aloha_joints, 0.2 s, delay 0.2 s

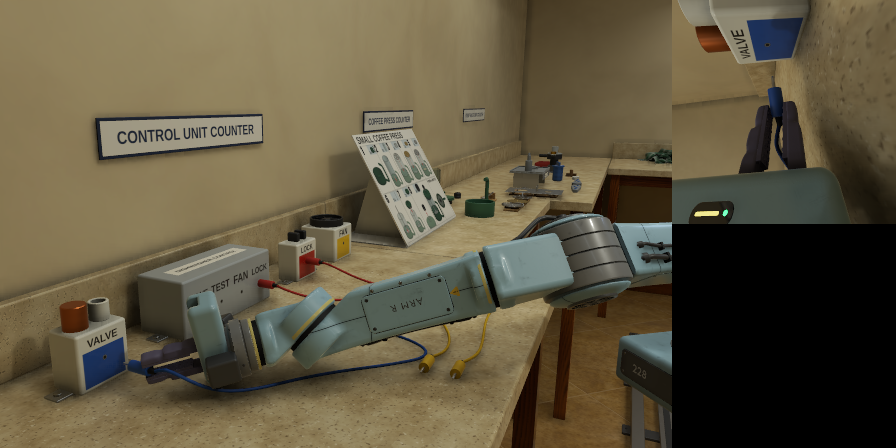R joints -22 81 -57 50 162 27 138, 941 44 31, 98 2 -18, -17 -20 -96, 12. Torso joints 462. Camera 867 686 336, -21 -95 -21, -98 22 0
[-0.380, 1.421, -0.989, 0.879, 2.830, 0.468, 2.409, 0.17, 0.462]

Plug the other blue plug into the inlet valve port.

[-0.372, 1.433, -0.998, 0.857, 2.860, 0.456, 2.405, 0.00, 0.462]
